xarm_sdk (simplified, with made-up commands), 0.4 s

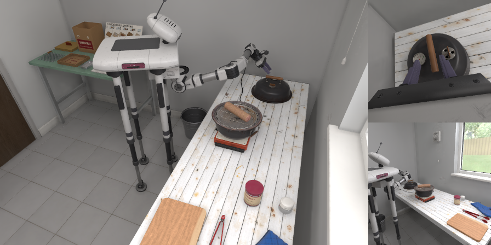R 920 178 184, 66 -29 -70, -43 -90 -3, 46. Base. Camera 249 -1571 1118, 0 78 -62, 100 -4 -4
arm.set_servo_cartesian([920.0, 178.5, 184.2, -177.2, -45.7, -27.8])
arm.set_gripper_position(357)
base.move(0.0, 0.0, 0.0)

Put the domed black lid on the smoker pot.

arm.set_servo_cartesian([949.3, 160.0, 147.5, -177.2, -45.7, -27.8])
